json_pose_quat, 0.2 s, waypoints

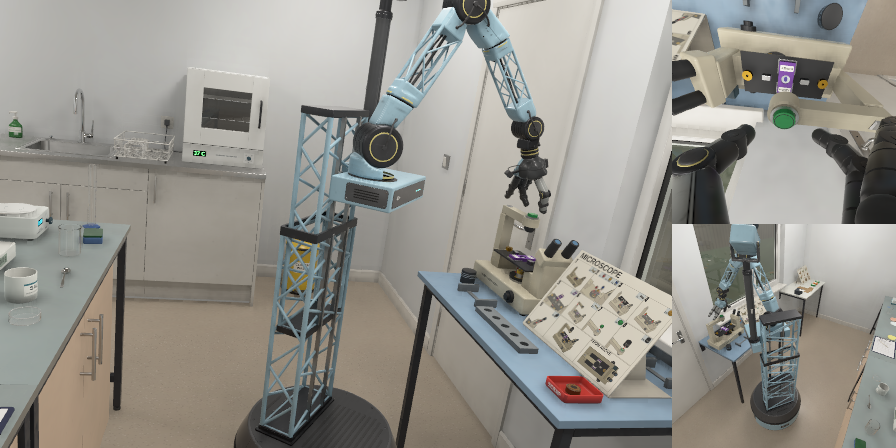R 535 399 350, 26 21 -94, -64 76 -1, 77, tips 0 -51 176, 30 123 159, 0 49 179, -30 124 158. Base. Camera 669 -1648 683, -38 89 -25, 90 43 13
{"arm": {"position": [0.535, 0.399, 0.350], "rotation": [0.160, -0.338, 0.926, 0.055], "gripper": 0.077, "thumb": [0.000, -0.051, 0.176], "index": [0.030, 0.123, 0.159], "middle": [0.000, 0.049, 0.179], "ring": [-0.030, 0.124, 0.158]}, "base": [0.000, 0.000, 0.000]}

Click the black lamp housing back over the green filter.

{"arm": {"position": [0.530, 0.396, 0.351], "gripper": 0.078, "thumb": [0.000, -0.052, 0.176], "index": [0.030, 0.126, 0.156], "middle": [0.000, 0.050, 0.179], "ring": [-0.030, 0.125, 0.157]}}
